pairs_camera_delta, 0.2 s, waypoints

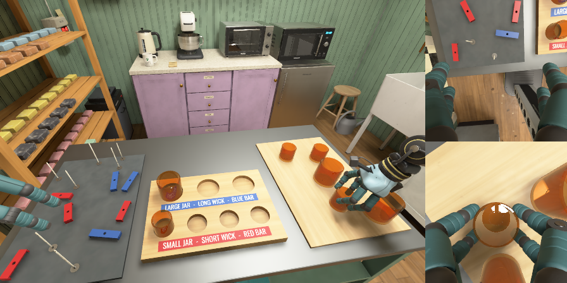R 397 164 582, -35 64 69, 37 -58 73, 39, tips 19 -28 131, 19 28 131, -19 28 131, -19 -28 131. L -330 115 308, -1 64 77, 100 -2 3, 112, tips 19 66 131, 19 -66 131, -19 -66 131, -19 66 131. Base. Camera 548, 0 -78 -62

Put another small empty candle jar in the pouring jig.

R: position x=+0 y=+0 z=+0 grip=-19 thumb thumb_x=+0 thumb_y=+27 thumb_z=-11 index index_x=+0 index_y=-41 index_z=-20 middle middle_x=+0 middle_y=-41 middle_z=-21 ring ring_x=+0 ring_y=+41 ring_z=-21 | L: position x=+0 y=+0 z=+0 | base forward=+0 left=+0 turn_left=+0.0
